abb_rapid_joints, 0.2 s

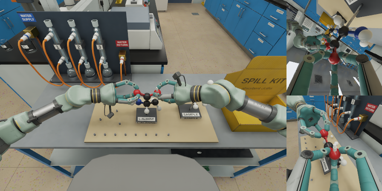R joints 53 51 -64 121 -125 39 -72, 502 -64 961, 43 78 -45, 71 -60 -37, 24, tips 0 -19 145, 18 11 146, -17 9 146. L joints 47 46 -62 107 -66 29 86, 504 32 961, 27 -95 -17, 37 27 -89, 23, tips 0 20 145, 17 -9 145, -17 -9 145. Torso joints 360. Base. Head 0 48. Camera 104 0 1392, 67 0 -75, 0 -100 0
T_ROB_R: MoveAbsJ [53.1,51.2,-64.4,121.0,-124.8,39.4,-72.3], vmax, fine, tool0;
T_ROB_R: g_MoveTo 23.6;
T_ROB_R: Set_thumb [0.0,-19.1,145.0];
T_ROB_R: Set_index [18.2,11.0,145.5];
T_ROB_R: Set_middle [-16.6,9.4,145.8];
T_ROB_L: MoveAbsJ [46.8,46.1,-62.4,106.6,-66.2,28.7,86.0], vmax, fine, tool0;
T_ROB_L: g_MoveTo 23.4;
T_ROB_L: Set_thumb [0.0,20.1,144.6];
T_ROB_L: Set_index [17.2,-9.2,145.2];
T_ROB_L: Set_middle [-17.1,-9.4,145.0];
Set_torso [359.7];
Set_base [0.0,0.0,0.0];
Set_head [0.1,48.1];

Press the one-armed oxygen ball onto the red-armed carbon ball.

T_ROB_R: MoveAbsJ [52.8,50.5,-64.5,120.8,-125.8,39.6,-71.8], vmax, fine, tool0;
T_ROB_R: g_MoveTo 8.8;
T_ROB_R: Set_thumb [0.0,3.9,132.0];
T_ROB_R: Set_index [-10.8,-8.0,124.5];
T_ROB_R: Set_middle [13.4,-7.6,124.8];
T_ROB_L: MoveAbsJ [46.7,45.6,-62.7,106.4,-66.5,28.2,86.1], vmax, fine, tool0;
T_ROB_L: g_MoveTo 8.5;
T_ROB_L: Set_thumb [0.0,-2.9,131.6];
T_ROB_L: Set_index [-10.8,7.8,125.2];
T_ROB_L: Set_middle [10.9,7.6,125.0];
Set_base [0.0,-0.1,0.0];
